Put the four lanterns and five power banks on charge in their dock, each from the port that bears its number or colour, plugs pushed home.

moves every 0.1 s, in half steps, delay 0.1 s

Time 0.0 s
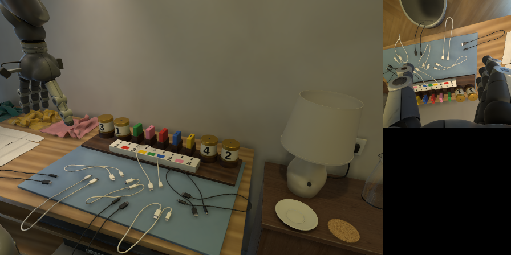C527 R393576420500600500416500555152t500408676i530590678m500590678r470590678e418460336

hold
R500494500
R500480500e500482500
R500464500e500464500
R500454500e500456498
R500452500e499458496
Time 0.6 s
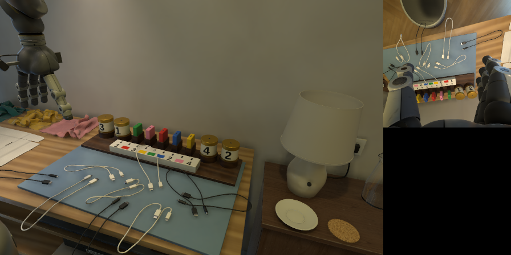C527 R393570420500600500416500555152t500408676i530590678m500590678r470590678e418456336

R500456500e498460498
R500464498e502462502
R500480498e503468507
hold
hold
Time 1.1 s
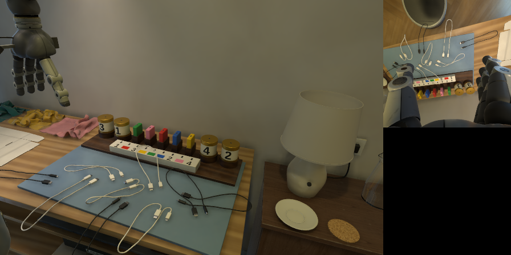C527 R393561420500600500416500555152t500408676i530590678m500590678r470590678e418445336

hold
hold
hold
Ri500502499r500502499
Ri500511495r500511495
Ri500517491r500517491
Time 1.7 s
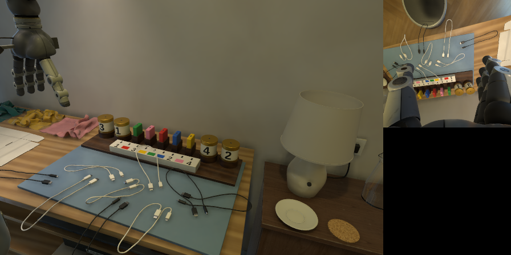C527 R393561420500600500416500555152t500408676i530590678m500590678r470590678e418445336

Ri500523487r500523487
Ri500521487r500521487
Ri500518487r500518487
hold
hold
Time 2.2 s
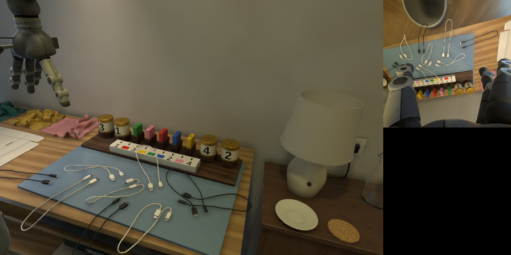C527 R393561420500600500416500555152t500407676i530620661m500590678r470620661e418445336

Ri500504496r500504496
R500492500t500509500i500503497m500492500r500503497
R500482500t500512500m500488500
R500480500t500511500m500489500
Rt500509499m500490499
Rt500508499m500489499
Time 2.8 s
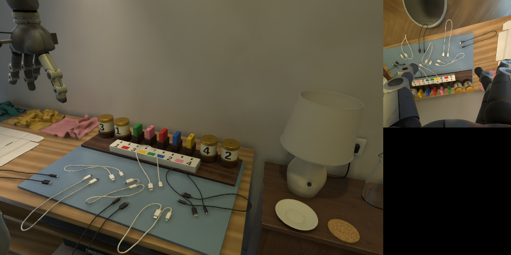C527 R393558420500600500416500555135t500419676i530621660m500578679r470621660e417444335

Rt500507499m500489499
Rt500506500m500488500
Rt500507500m500487500
Rt500508500m500487500
Rt500509500m500487500 B500500501
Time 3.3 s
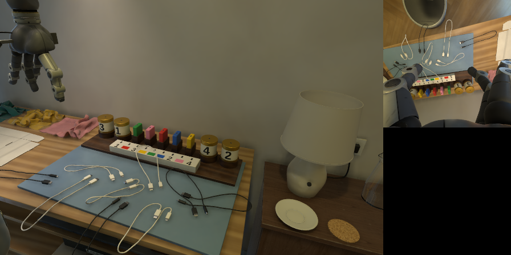C527 R393558420500600500416500555106t500429676i530621661m500559678r470621661e417444335

Rt500509500m500488497 B501500508
Rt500509500m500488492 B502500520
Rt500509500m500487486 B504500533
Rt500510500m500487486 B506500545
R498500500t500510500m500489491 B507500555
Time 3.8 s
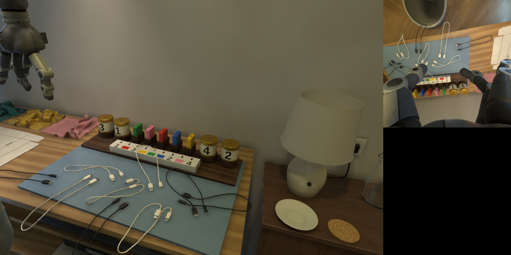C527 R384558420500600500413500548073t500441676i530621661m500538667r470621661e415444337

R498500500t500510498m500490496 B507500563
Rt500511491m500491498 B508501569
Rt500512487m500494499 B509501572
Rt500512484m500494499 B509501573
R500500500t500512489 B509501572
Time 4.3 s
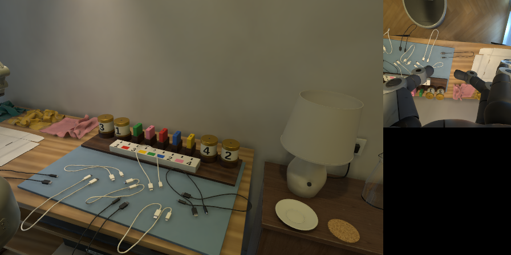C527 R351558415500600500403500524042t500459667i530621661m500524660r470621661e403444342

Rt500509494m500497500 B509501569
Rt500507498 B508500563
Rt500505500 B507500555
Rt500506501 B505500546
R504498501t500503500m500498499 B504500535
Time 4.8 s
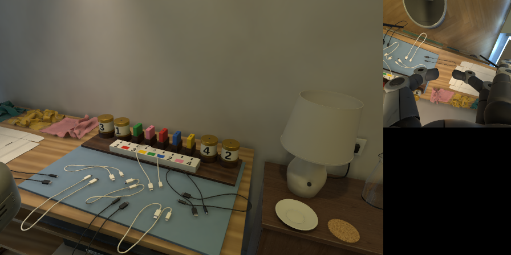C527 R323558403500600500400500500026t500471657i530621661m500521660r470621661e390444345

Rt500504498i500501499m500494497r500501499 B503500522
Rt500501500i500504496m500499500r500504496 B501500509
R504500503t500504499i500502498m500495498r500502498 B501500494
Rt500500501i500505496m500502502r500505496 B504500478
R502500502t500502501m500503502 B507500462
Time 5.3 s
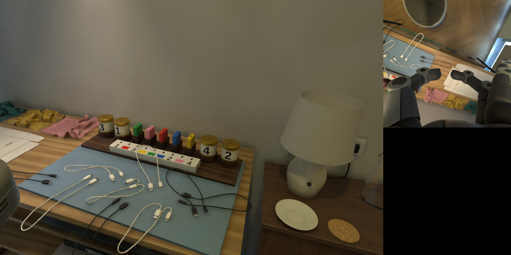C527 R319558401500600500400500496018t500476657i530620662m500517658r470620662e387444345

R503502507m500504502 B509500449
Ri500504496r500504496 B511500440
B512499434
B513499432
R502500500i500504496r500504496 B512499435
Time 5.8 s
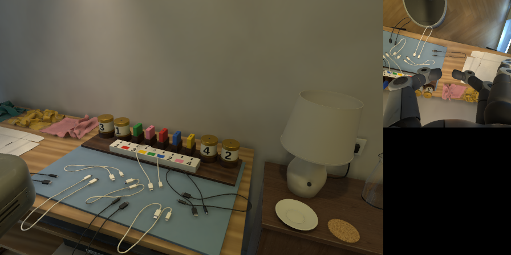C527 R344558423500600500402500518020t500477658i530622660m500520660r470622660e398444353

B511500442
B509500452
B507500465
B504500480
R496500497
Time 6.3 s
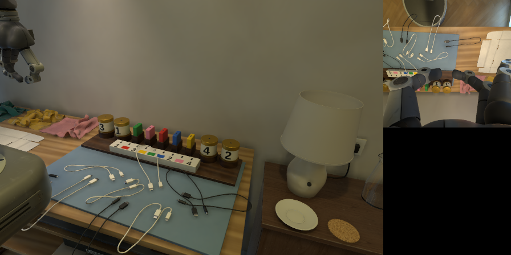C527 R370558437500600500407500536020t500477658i530622660m500520660r470622660e410444359

R494498497
hold
hold
hold
hold
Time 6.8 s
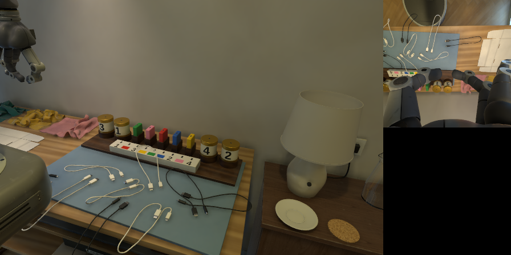C527 R370558437500600500407500536020t500477658i530622660m500520660r470622660e411444359

hold
hold
R504502503502500498500
R511504506505500497500
R517506509505500495500
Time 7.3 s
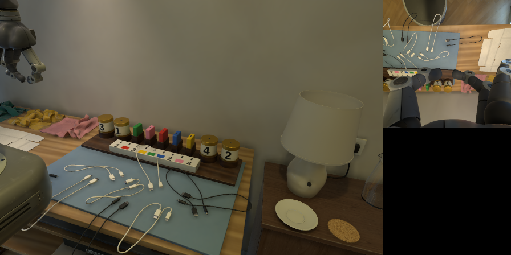C527 R370558437501600501407500536020t500477658i530622660m500520660r470622660e411444359

R524506512508500491500
R532508516512500490500
R537510521516498489500
R543510522519498487500e488494486
R544506526519496485500e485494483
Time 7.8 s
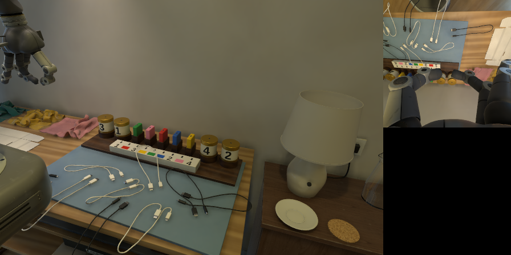C527 R378561442510599512407505536020t500477658i530622660m500520660r470622660e410443357

R546504528521494485500e487494483
R548502529523494486500e489492480
R548500527525492486500e490492478
R546498527525490486500e492492476
R540494525526486488500e492492474
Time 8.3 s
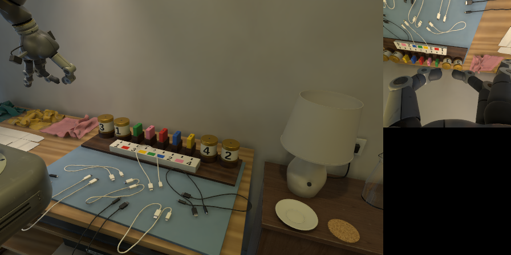C527 R392562451521592533406510531020t500477658i530622660m500520660r470622660e407442353

R533494520526484490500e493490472
R526494513523482494500e495492473
R521494510519478495500e495492471
R513498504517474497500e497494473
R506502499514470499500e500494476
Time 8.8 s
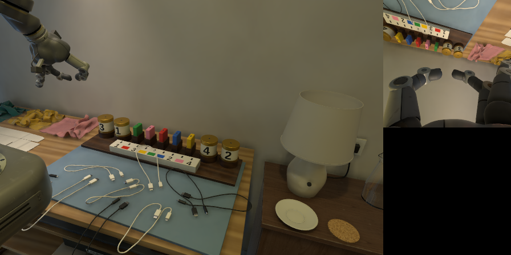C527 R399560456518582555402511516020t500477658i530622660m500520660r470622660e405440346

R501506494509464497500
R499510494503456492500e500498490
R505518497500448486500e494500501
R508522501500438478500e492504513
R519522509500430467500e490506525
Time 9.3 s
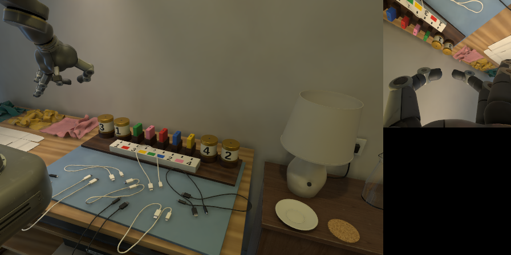C527 R399563455499578562405519475020t500477658i530622660m500521660r470622660e405439342

R528524511497424459500e486510534
R536522513498424457500e483512538
R541522509498428457500e483514538
R545520508498432457500e483514538
R548518503495434459500e482516535
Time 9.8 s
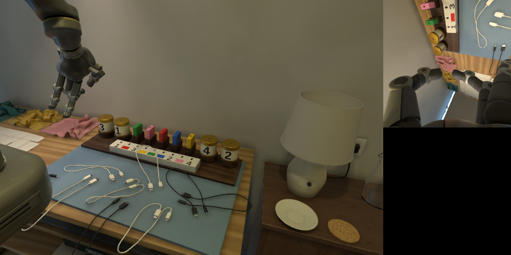C527 R408570457488583555459546422020t500477658i530622660m500521660r470622660e401442351

R549518497495436462500e482516533
R552516493494438464500e482516531
R553514489492440464500e483516529
R551512485490444466500e483516527
R552510481489446470500e481516525
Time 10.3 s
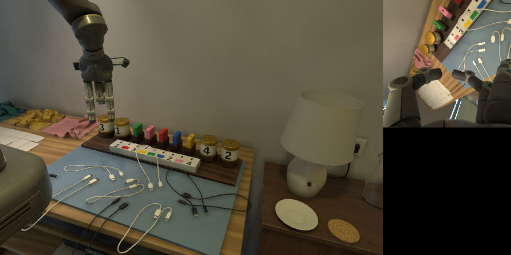C527 R423574455489590542529543415020t500477658i530622660m500521660r470622660e396446360

R553508477489448472500e482516523
R551504477487452473500e484514522
R547500476486456477500e484514520
R545498478485458479500e484514520
R543498477487462481500e485514518
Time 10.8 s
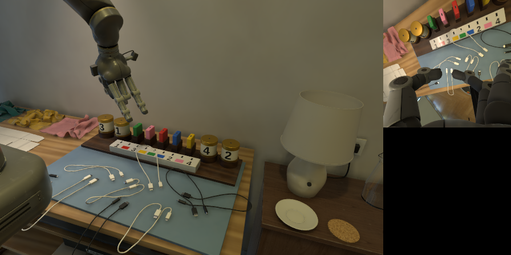C527 R437576449496596527574521436020t500477658i530622660m500521660r470622660e392450366

R538496478489468484500e487512514
R534494480488472488500e490510512
R527494483488476490500e490510512
R523496486490482490500e490508508
R518496489493486493500e493506505
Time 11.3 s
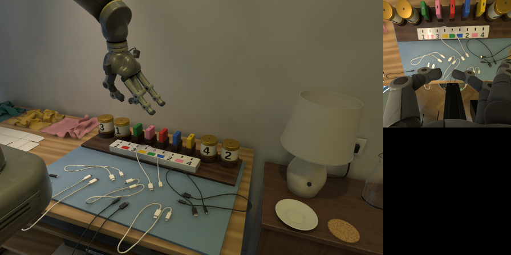C527 R447574443503599516591504459020t500477658i530622660m500521660r470622660e389453370

R512496492495490495500e495504503
R507498495e497502504
Re498502502
R500500500500500500500
hold
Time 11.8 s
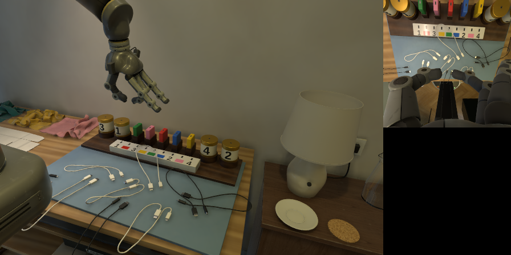C527 R449574441505599513594500465020t500477658i530622660m500521660r470622660e388454371

hold
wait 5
R484502497m500501500
R464508496500502500500
R442520494498510498500
R428534493497520495500
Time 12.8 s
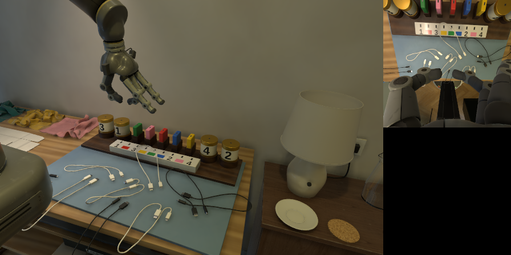C527 R444575441505599513593500463021t500477658i530622660m500521660r470622660e386454370

R418548493495528493500
R414556493496534491500
R414558491496540489500
R414560491496542489500
R414560491498546487500
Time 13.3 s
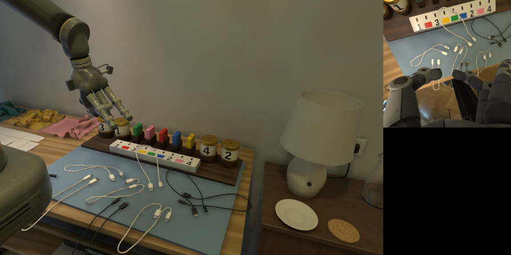C527 R421589438517598505576491436021t500477658i530622660m500521660r470622660e365463369

R416560491500548486500
R416560493501548484500
R418558493503548482500
R418560493505548483500
R416560491505546483500
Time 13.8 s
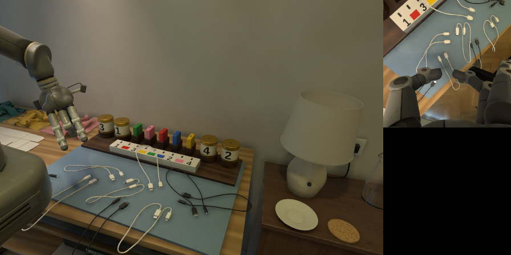C527 R398606436532595495537483409021t500477658i530622660m500521660r470622660e340485365

R416560491505544481500
R416560493507544481500
R416562491509540481500
R418564491509536483500
R422568492509530485500
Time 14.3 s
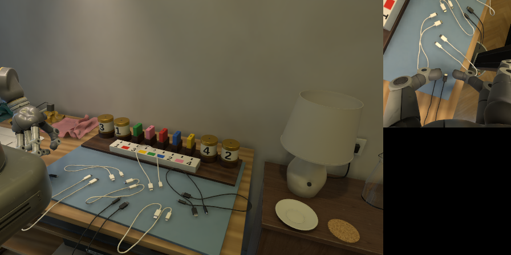C527 R374623433546588486495487401021t500477658i530622660m500521660r470622660e326509360

R432568494506524487500
R448566495503516492500
R466558496
R480544498502502502500
R490528500
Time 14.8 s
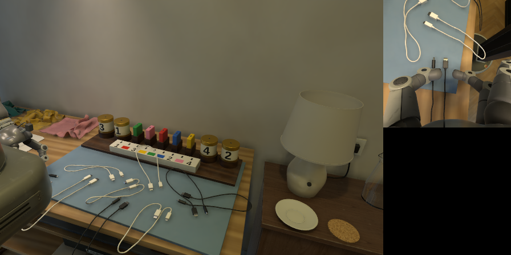C527 R360641431551584481478492403021t500477658i530622660m500521660r470622660e324527361

R496514499
hold
hold
hold
hold
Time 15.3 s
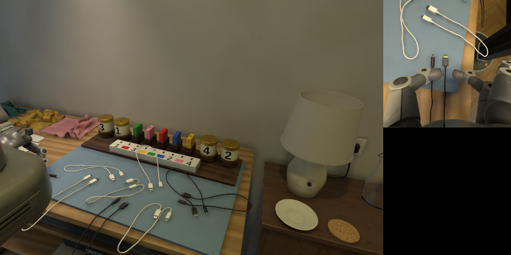C527 R359643431550585482478492403021t500477658i530622660m500521660r470622660e324530362

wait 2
R509512497500494500500
R515524497500488500500
R515530495500484500500
R515532495500484500500
R511528496
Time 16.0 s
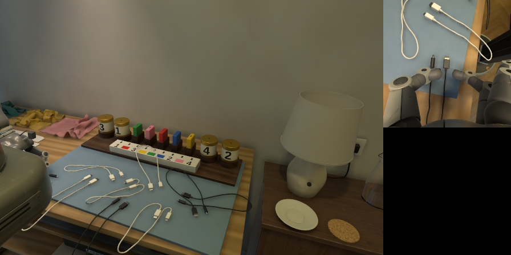C527 R361648431551585486485492401021t500477658i530622660m500521660r470622660e323532360

R504520499502496500500
R502516500
R500514498
hold
Rt500499500
